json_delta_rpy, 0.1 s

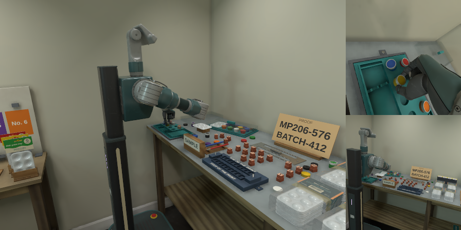R 341 284 38, 0 0 -100, 77 64 0, 12, tips 16 28 124, 15 66 126, 7 44 67, -10 41 60, -22 40 54. Base. Camera -270 -1091 488, 42 87 -25, 90 -44 -4

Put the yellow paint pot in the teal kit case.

{"arm": {"grip": 0.00}}
